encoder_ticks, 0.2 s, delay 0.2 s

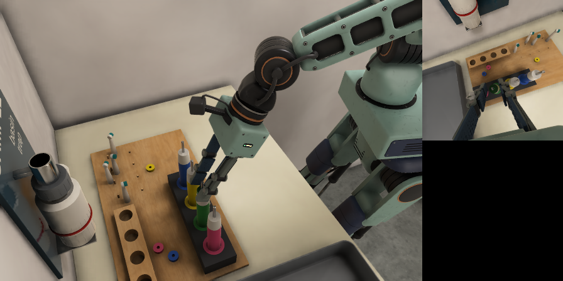R joints -83 42 -69 110 -121 -38 -27, 532 259 183, 42 9 -90, 21 -98 0, 32. Torso joints 399. Base. Camera 557 667 721, -7 -70 -71, -99 10 0
1108,2528,1260,3302,669,1620,1739,32,399,0,0,2048

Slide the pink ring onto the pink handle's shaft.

1153,2564,1282,3250,666,1582,1759,32,399,0,0,2048
